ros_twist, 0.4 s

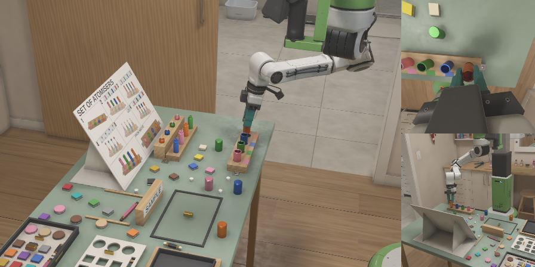R 631 -164 885, 16 6 -98, 32 -95 0, 26. Base. Camera 258 1530 1804, 27 -83 -49, -95 -32 2

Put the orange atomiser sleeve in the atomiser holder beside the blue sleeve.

twist: {linear: {x: -0.003, y: 0.000, z: -0.008}, angular: {x: 0.00, y: 0.00, z: 0.00}}
gripper: {position: 0.000}
cmd_vel: {linear: {x: 0.000, y: 0.000}, angular: {z: 0.000}}
